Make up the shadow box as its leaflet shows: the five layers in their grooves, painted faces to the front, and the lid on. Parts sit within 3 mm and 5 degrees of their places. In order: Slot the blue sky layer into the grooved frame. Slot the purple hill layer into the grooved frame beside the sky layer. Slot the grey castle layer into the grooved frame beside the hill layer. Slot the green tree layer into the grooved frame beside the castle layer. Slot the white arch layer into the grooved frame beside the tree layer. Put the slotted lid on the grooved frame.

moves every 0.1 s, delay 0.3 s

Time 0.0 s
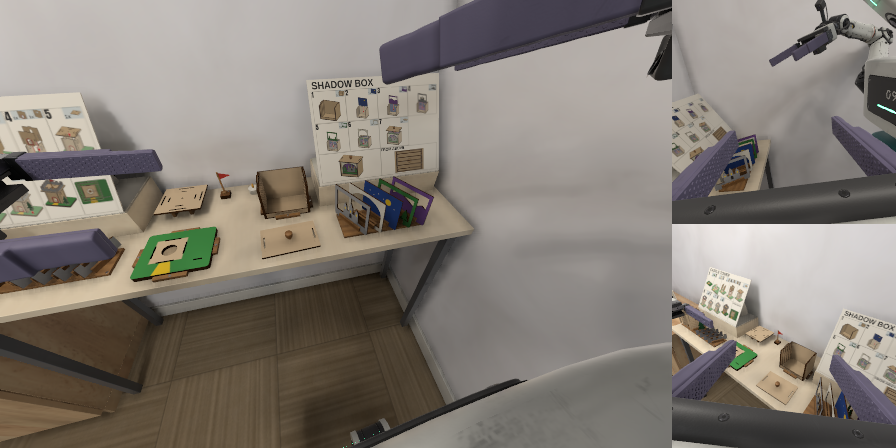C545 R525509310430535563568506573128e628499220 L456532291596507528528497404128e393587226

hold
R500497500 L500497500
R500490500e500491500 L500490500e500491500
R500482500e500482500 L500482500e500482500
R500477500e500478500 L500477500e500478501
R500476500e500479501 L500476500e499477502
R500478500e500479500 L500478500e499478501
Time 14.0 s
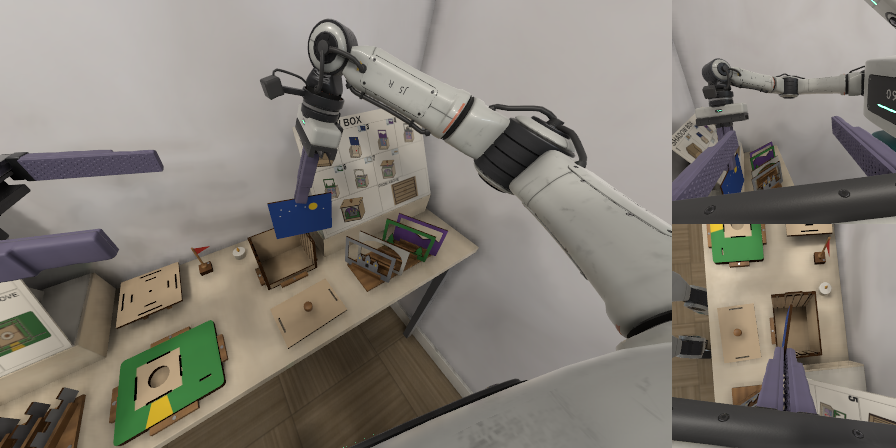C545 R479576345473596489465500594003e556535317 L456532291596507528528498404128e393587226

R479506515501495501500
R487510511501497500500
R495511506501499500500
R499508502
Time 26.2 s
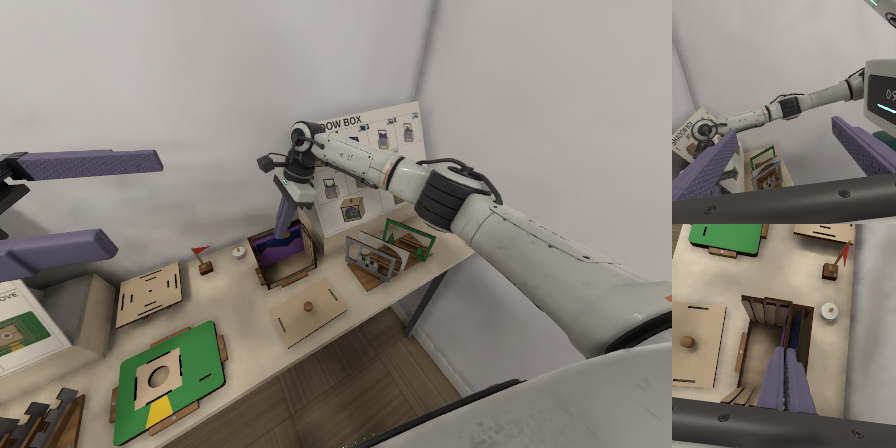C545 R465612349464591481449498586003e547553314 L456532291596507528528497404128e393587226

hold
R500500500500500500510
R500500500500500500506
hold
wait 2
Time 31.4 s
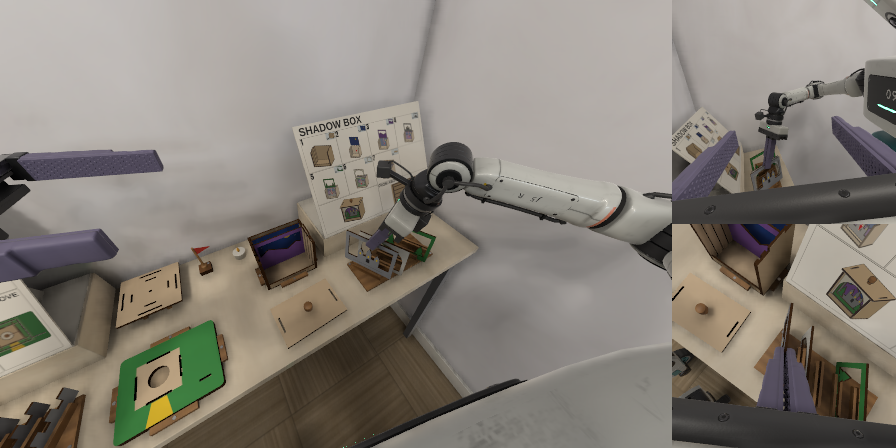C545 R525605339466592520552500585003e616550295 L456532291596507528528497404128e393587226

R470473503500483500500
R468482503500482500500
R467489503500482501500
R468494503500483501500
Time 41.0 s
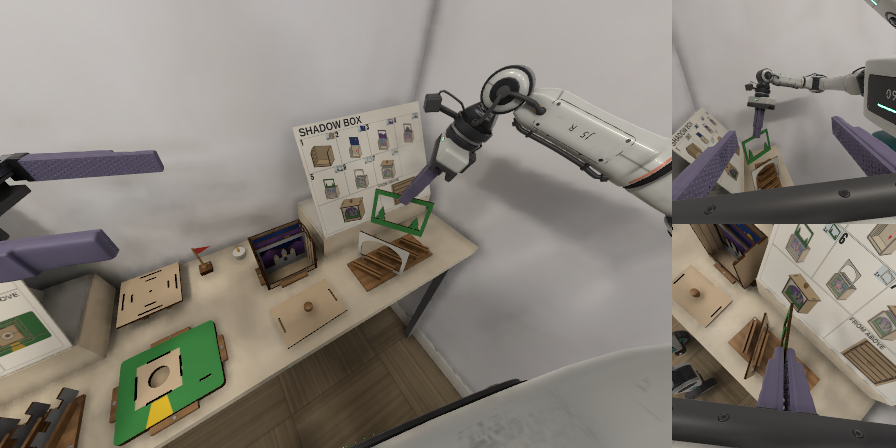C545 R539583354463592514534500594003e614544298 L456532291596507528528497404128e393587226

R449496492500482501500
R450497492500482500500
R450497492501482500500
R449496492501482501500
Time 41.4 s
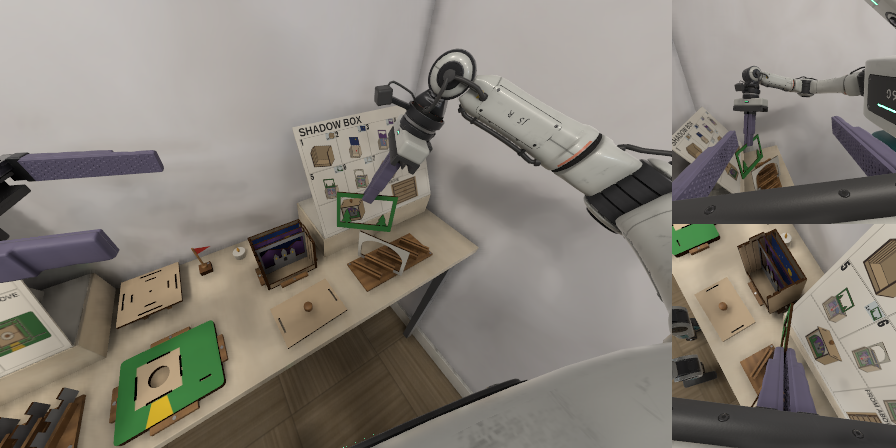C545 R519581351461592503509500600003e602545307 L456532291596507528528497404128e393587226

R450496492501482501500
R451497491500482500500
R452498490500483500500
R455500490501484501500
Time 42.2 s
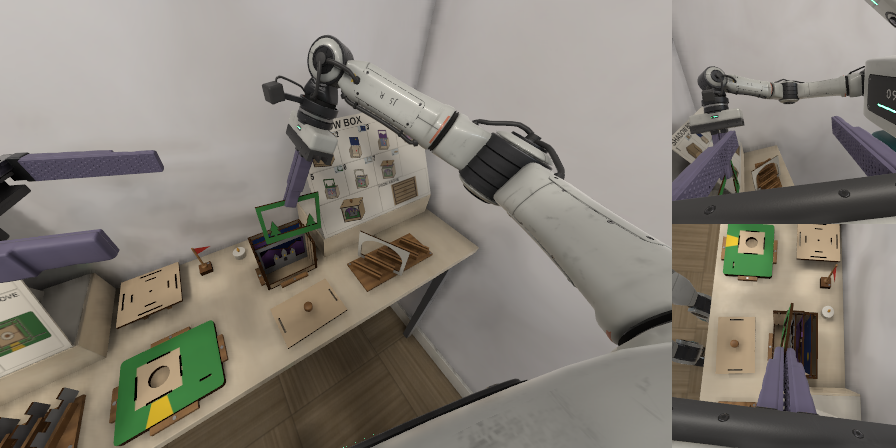C545 R474579342465592481453500588003e557541317 L456533291596507528528497404128e393587226

R501506501500500500500
R500502500
hold
hold
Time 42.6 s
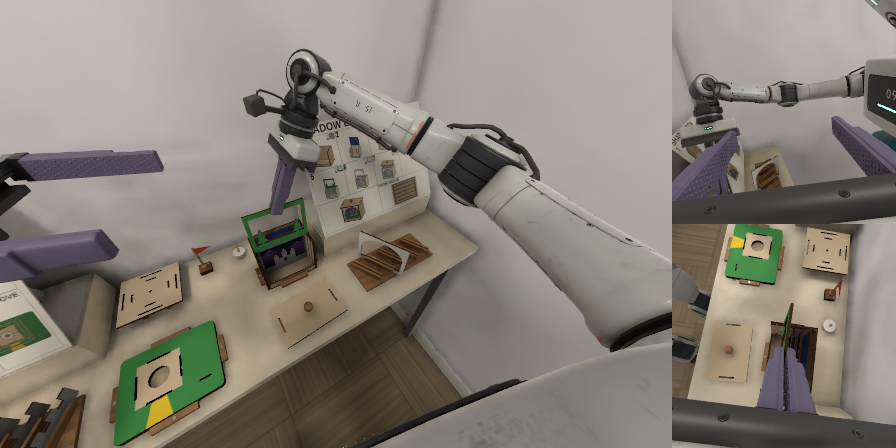C545 R470583341465592479449500586003e554542317 L456532291596507528528498404128e393587226

R500499500501500501500
R500499500502500501500
R500499500502500501500
R500500500502499501500
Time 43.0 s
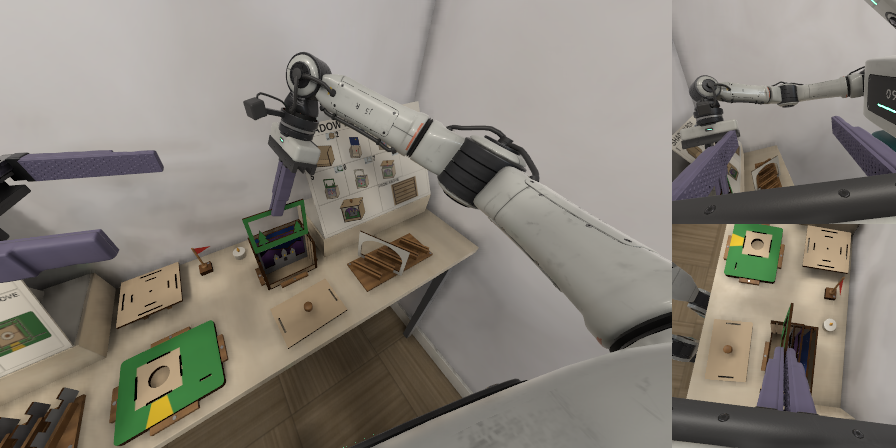C545 R470583341466592480449500586003e555542317 L456532291596507528528497404128e393587226

R500503500
R500506500
R500509501
R500511501
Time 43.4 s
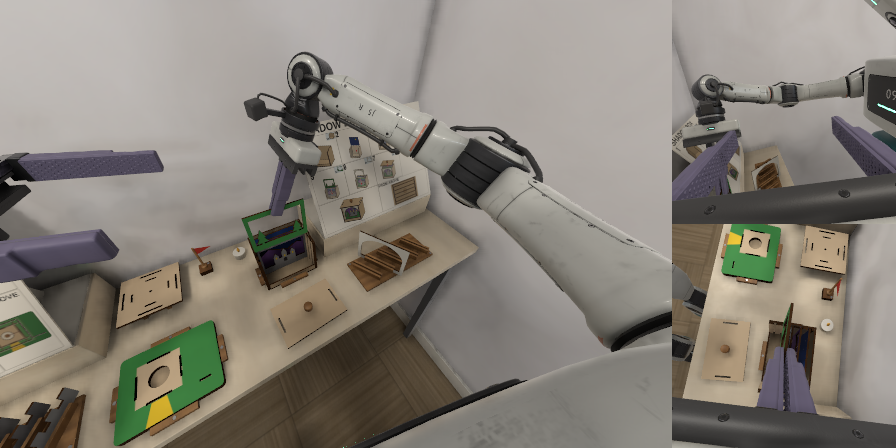C545 R470583341464592482449497586003e556543317 L456532291596507528528497404128e393587226

R500514500
R500517499
R500526500
R500535500
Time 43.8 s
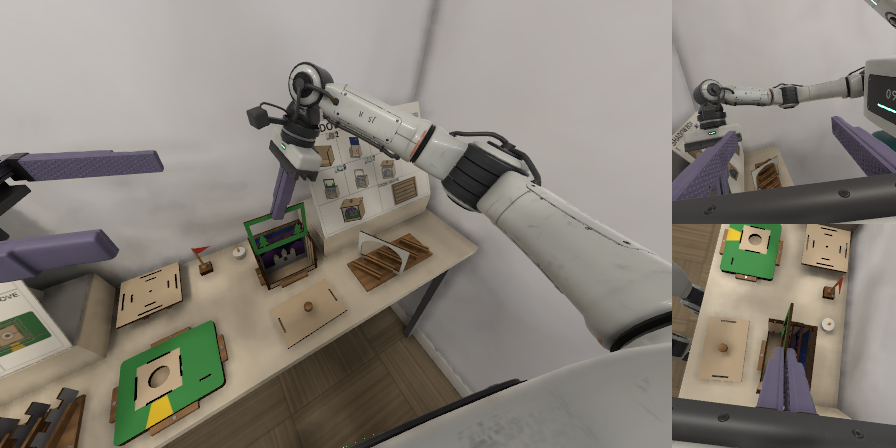C545 R470587341464592482448496586003e557546317 L456532291596507528528497404128e393587226

R500540500
R500540500
R500532500
R500522500
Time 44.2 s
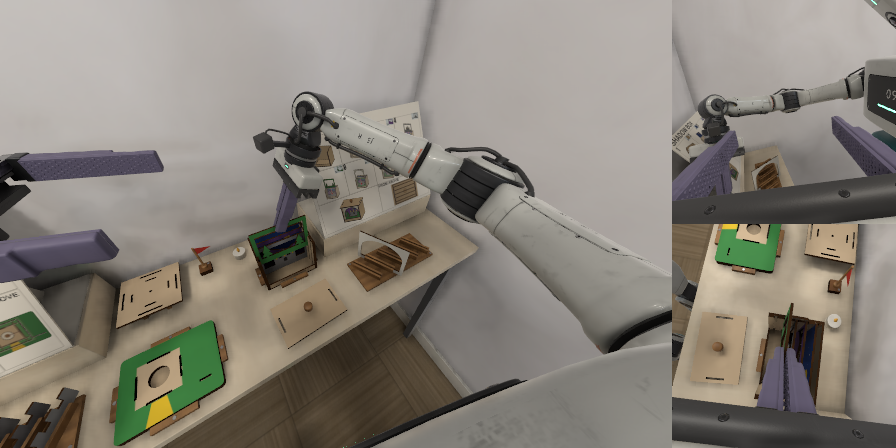C545 R470600341464592482448496586003e558553316 L456532291596507528528497404128e393587226

R500513500
R500507500
R500503500
R500501500
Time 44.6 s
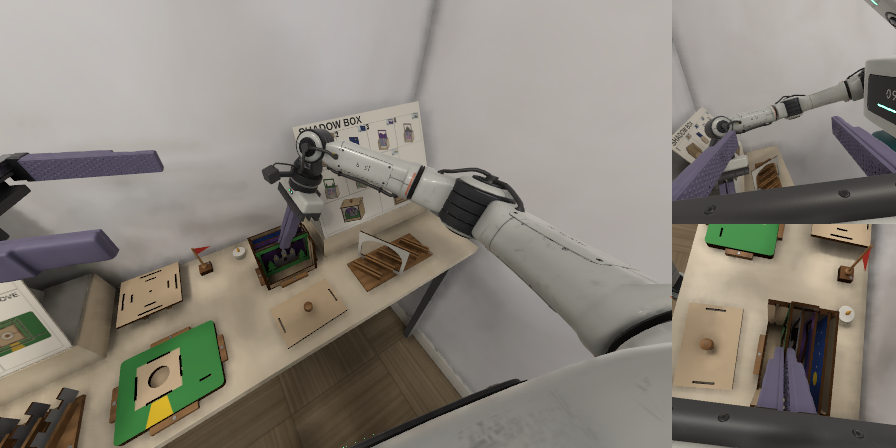C545 R469612341464592482448496586003e558557315 L456532291596507528528497404128e393587226

hold
hold
R500500500500500500510
R500500500500500500506
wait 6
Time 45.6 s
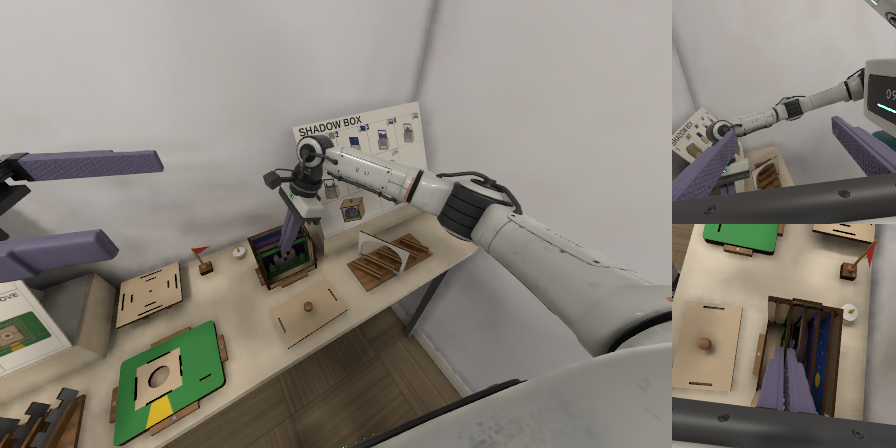C545 R470614341464592482448496586003e558558315 L456532291596507528528497404128e393587226

R500496500
R500488500
R502479500500502500516
R506472499500504499500
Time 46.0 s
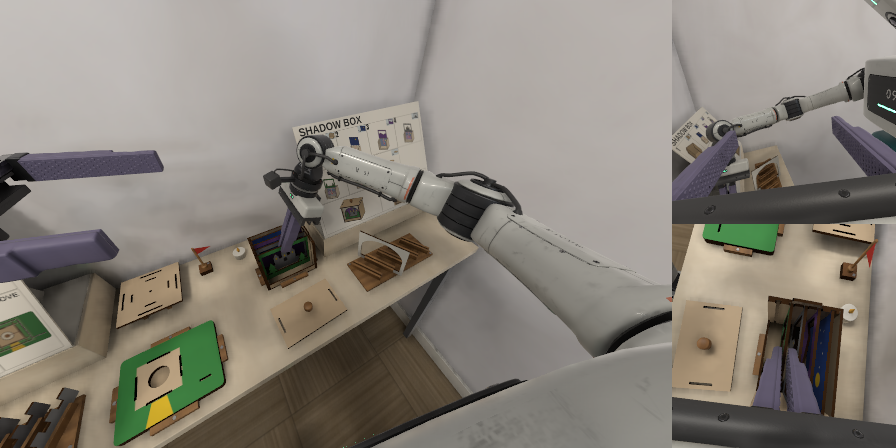C545 R469614341464592482448496586007e558558315 L456532291596507528528497404128e393587226

R514474498500507500500
R523482497500512500500
R530492496499515500500
R532497497498516500500
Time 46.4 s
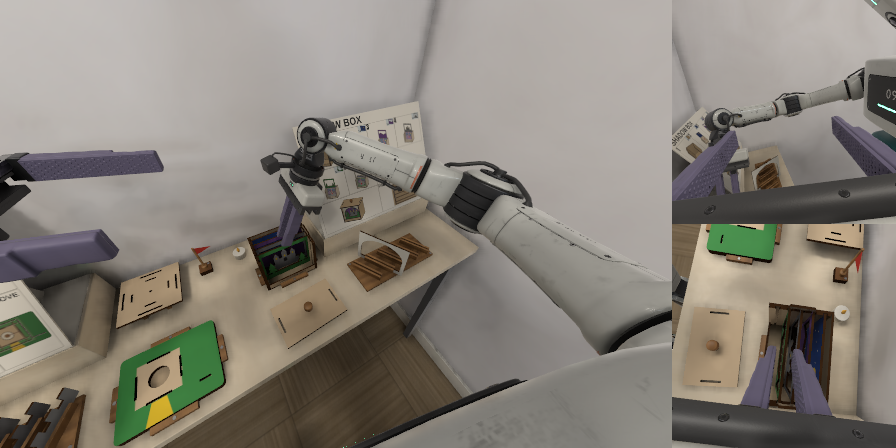C545 R473603341463592485454496589023e563553316 L456532291596507528528498404128e393587226

R533500499498517500500
R534501501499517500500
R535502503499516500500
R535502503499516500500
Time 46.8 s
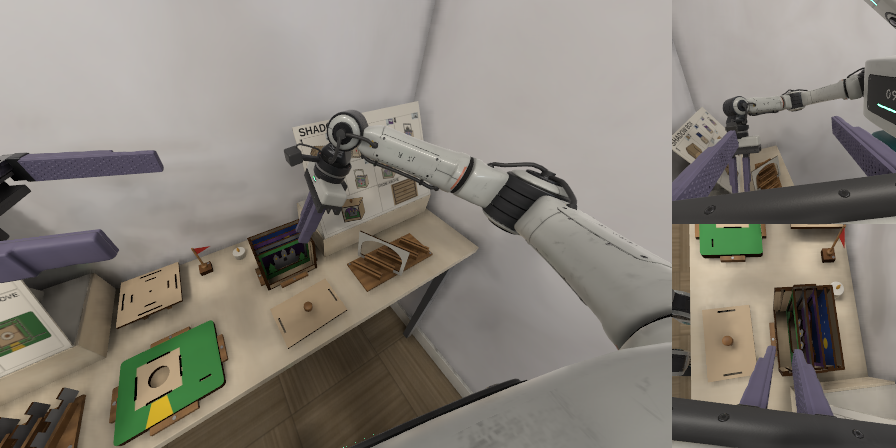C545 R484601340461592492474497596023e576554315 L456532291596507528528497404128e393587226

R535502503499517499500
R535501503499517499500
R536502503499517500500
R536502503499517500500
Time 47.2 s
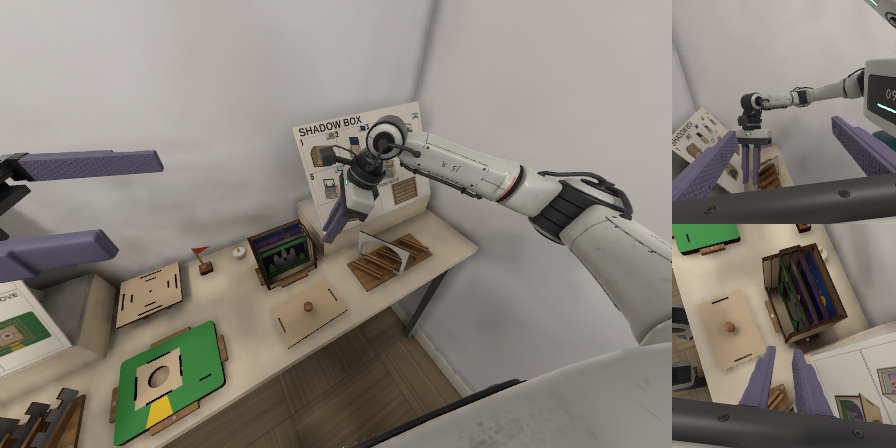C545 R500601341460592502500498600023e592555310 L456532291596507528528497404128e393587226

R536502503499517500500
R535502504499516500500
R535503503499515499500
R533505503499514499500
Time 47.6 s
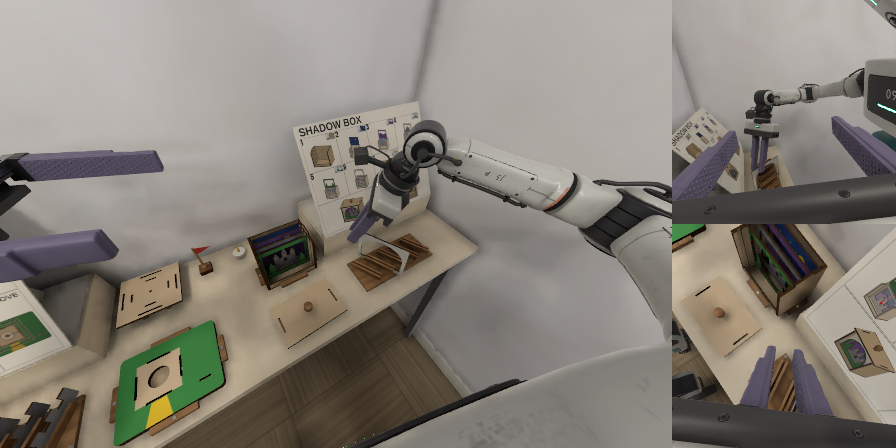C545 R516602342462592511526499596023e606553302 L456532291596507528528498404128e393587226

R527506502499511500500
R520507501499508500500
R512505501500505500500
hold
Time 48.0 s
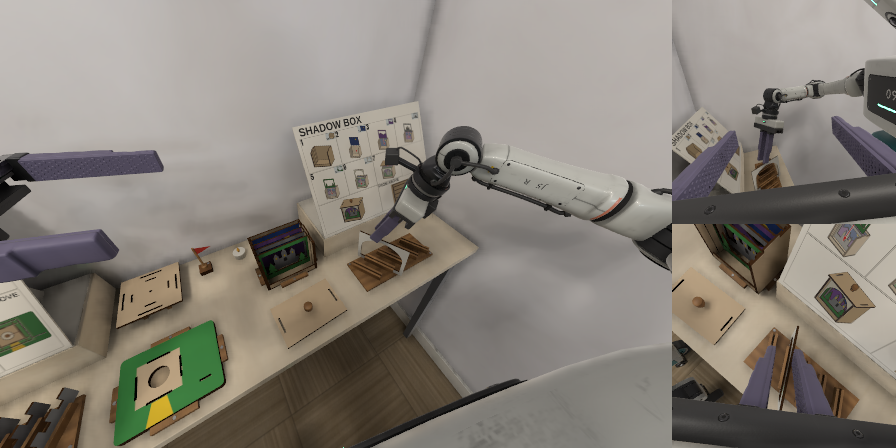C545 R531604344466592519547500588023e617551294 L456532291596507528528498404128e393587226

R501500500
hold
hold
R499508500
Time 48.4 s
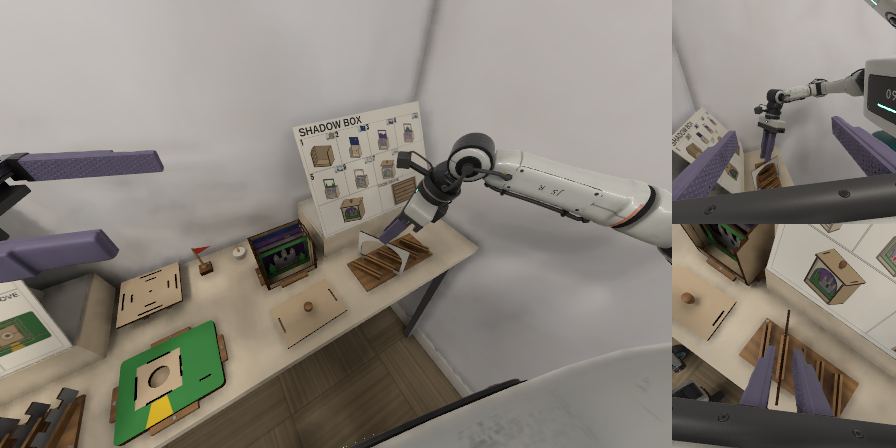C545 R535605344467592520552500585023e621550290 L456532291596507528528497404128e393587226

R499516500
R500518500
R500515500
R500509500
hold
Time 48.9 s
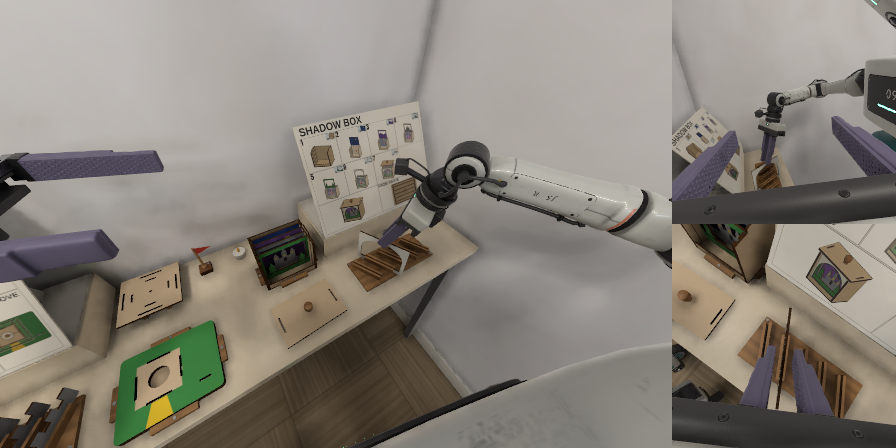C545 R535611344467592520552500585023e621552290 L456532291596507528528497404128e393587226

hold
R500500500500500500476
hold
hold
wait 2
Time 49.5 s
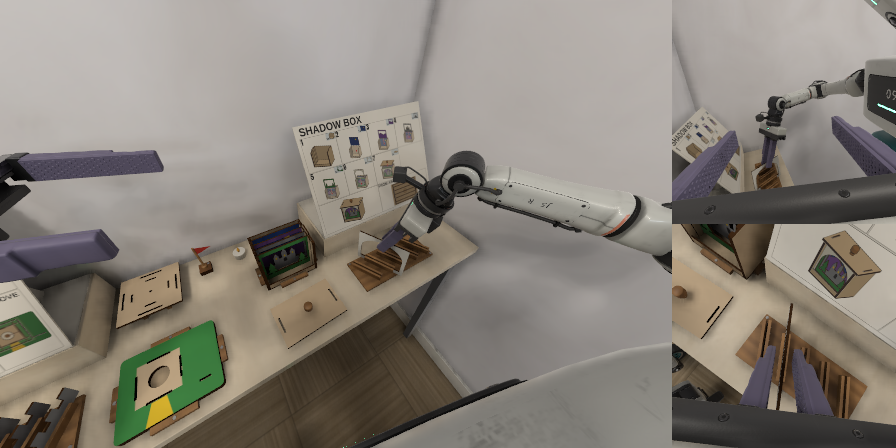C545 R535613344467592520552500585023e621552290 L456532291596507528528498404128e393587226

hold
R499499499
R499491499
R499480499499499500500
R495468500499497500500
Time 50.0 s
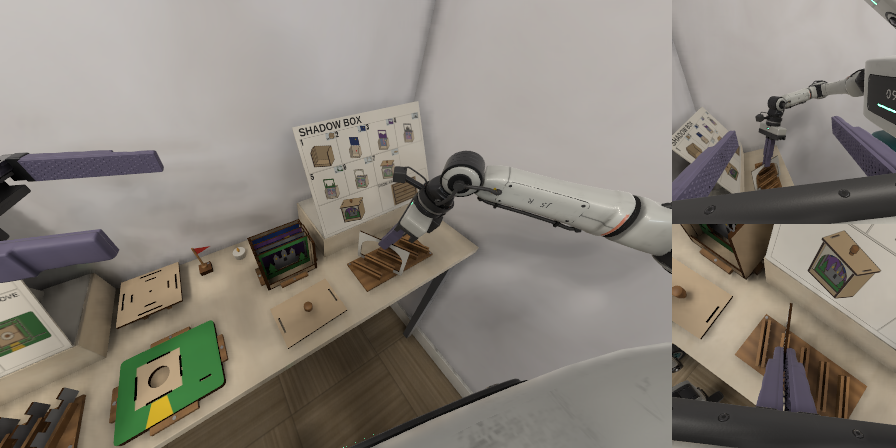C545 R535613344467592521552500585003e621552290 L456532291596507528528497404128e393587226

R489461500499494501500e491490512
R479462500500490500500e485491518
R468466500500485500500
R462470501500482500500
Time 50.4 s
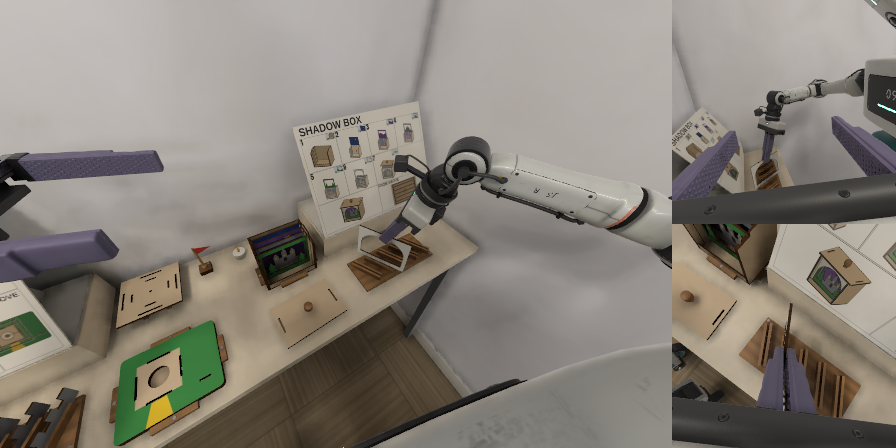C545 R533602344466592519550500587003e619549293 L456532291596507528528498404128e393587226

R461473500500481500500
R462476500500481500500
R463478500501482500500
R463482500501482500500
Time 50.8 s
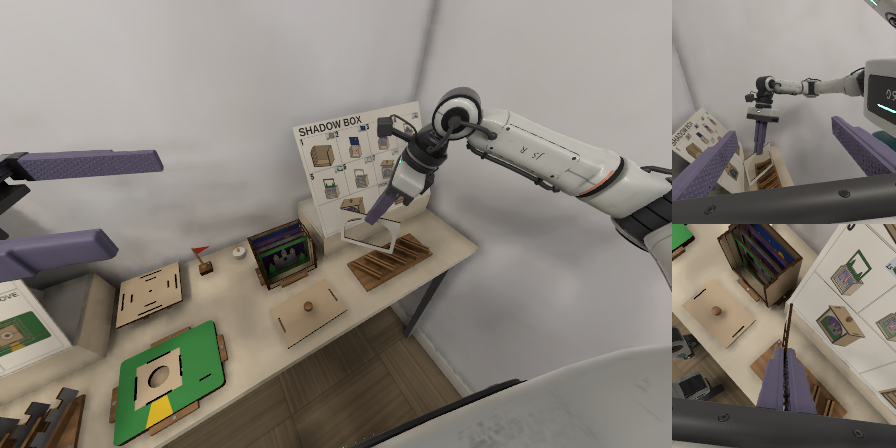C545 R519588344463592510528501596003e606547304 L456532291596507528528497404128e393587226

R463487500500482500500
R464493500500482501500
R464497500501481501500
R464499499501481500500
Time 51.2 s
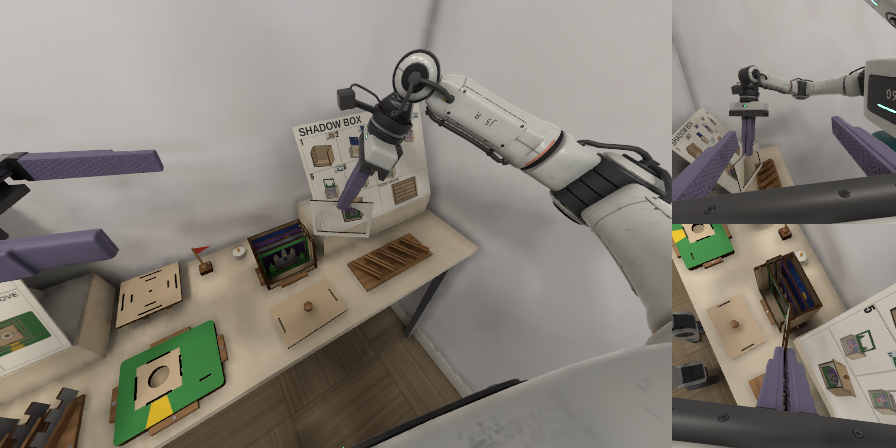C545 R503579344462592500500500600003e588544313 L456532291596507528528498404128e393587226

R464500497500482500500
R464502491500483500500
R465502486501484500500
R472505486501488501500
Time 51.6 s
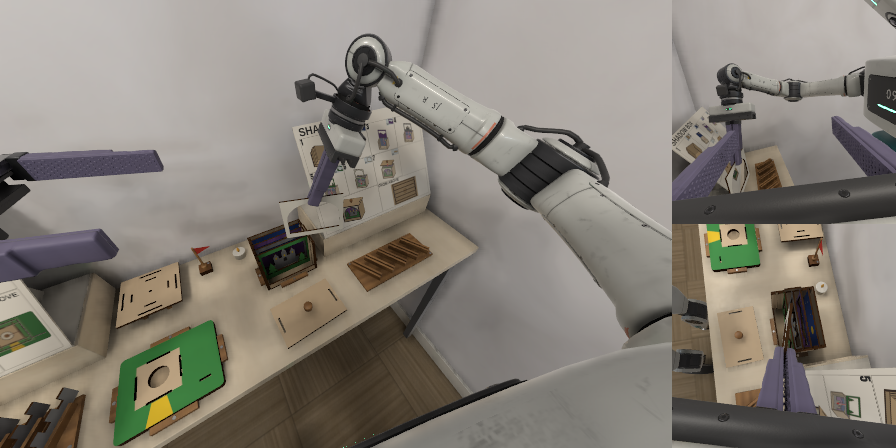C545 R487577343463592488471501596003e570542317 L456532291596507528528498404128e393587226

R482509489501492501500
R492511495
R498510498
R500506500
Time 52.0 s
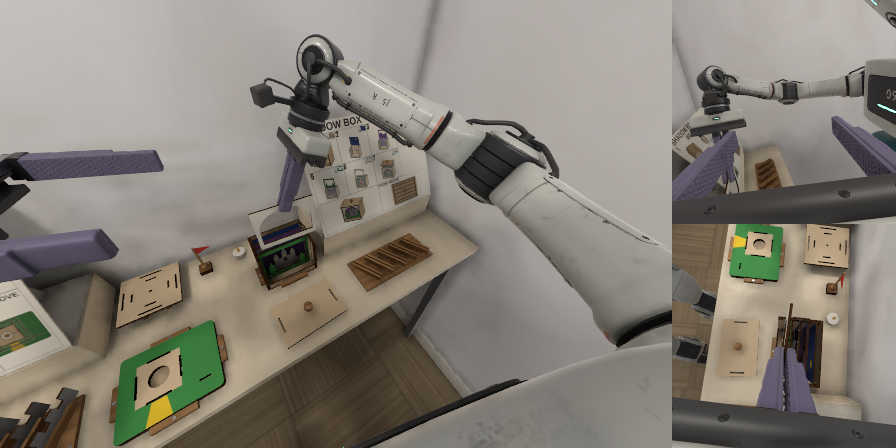C545 R473579338467592481451500587003e558542317 L456532291596507528528498404128e393587226

hold
R500500500
hold
hold
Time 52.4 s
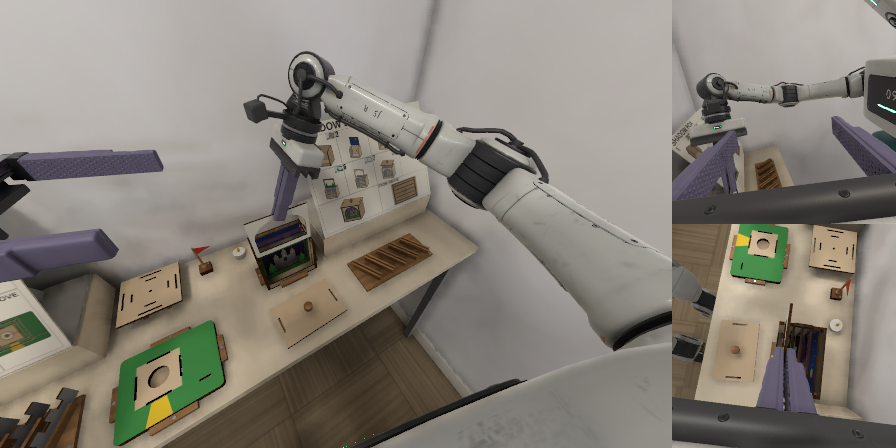C545 R472583337467592481449500586003e558543317 L456532291596507528528498404128e393587226

R500503500
R500506501
R500509501
R500511500499500500500
R500514499
